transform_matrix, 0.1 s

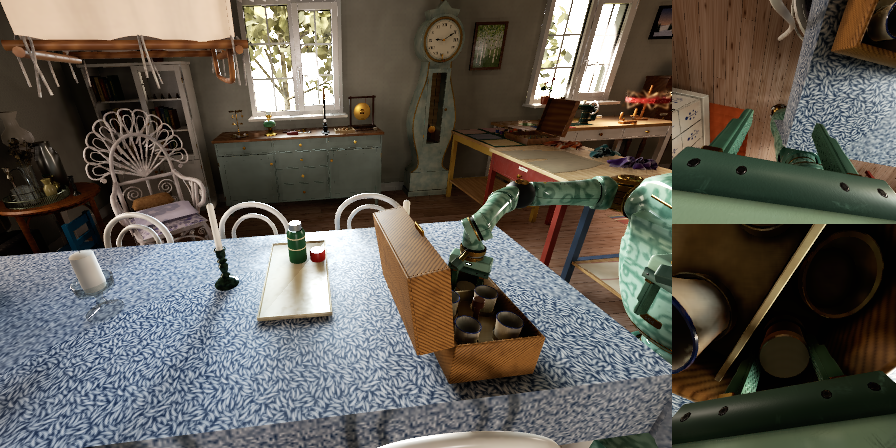R 657 -132 67, 0 -1 -100, 77 -64 0, 56. L 472 224 241, 1 -1 -100, 1 -100 1, 78. Base. Camera 1103 605 683, -7 -89 -44, -99 10 -3
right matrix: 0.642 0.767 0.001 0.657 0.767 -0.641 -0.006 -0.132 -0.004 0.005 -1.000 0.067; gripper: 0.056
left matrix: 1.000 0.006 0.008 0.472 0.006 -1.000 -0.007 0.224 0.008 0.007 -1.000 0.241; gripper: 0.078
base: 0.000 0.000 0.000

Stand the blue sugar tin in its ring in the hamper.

right matrix: 0.642 0.767 0.001 0.657 0.767 -0.641 -0.007 -0.132 -0.005 0.005 -1.000 0.067; gripper: 0.066
left matrix: 1.000 0.006 0.008 0.472 0.006 -1.000 -0.007 0.223 0.008 0.007 -1.000 0.241
